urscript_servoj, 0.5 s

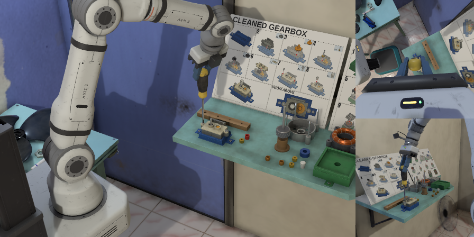R joints 16 15 101 24 68 -105, 544 -53 226, 7 38 -92, 98 -19 0, 31. Torso joints 464. Camera -559 -1036 1108, 58 58 -58, 68 -73 -5
servoj([0.2865, 0.2610, 1.7659, 0.4261, 1.1919, -1.8377])
rq_move(183)
set_torso([0.464])

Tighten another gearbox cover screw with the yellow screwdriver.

servoj([0.2752, 0.1860, 1.8653, 0.4375, 1.0131, -1.4687])
rq_move(204)
